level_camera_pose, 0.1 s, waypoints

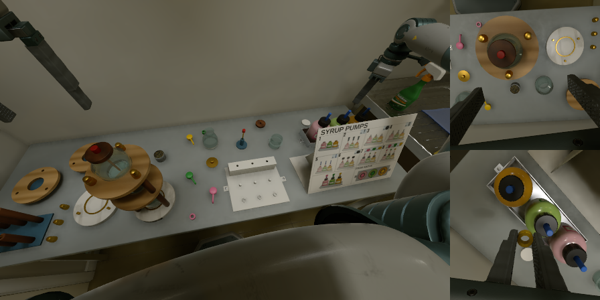R 607 463 605, -1 100 0, -66 -1 -75, 23. L -354 210 247, 0 100 0, -97 0 -26, 128. Base. Head -15 55. Camera 1491, 0 82 57, 100 0 0
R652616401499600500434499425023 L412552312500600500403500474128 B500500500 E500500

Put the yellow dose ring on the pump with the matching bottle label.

R667616400500600500434500425018 L411553312500600500403500474128 E496499
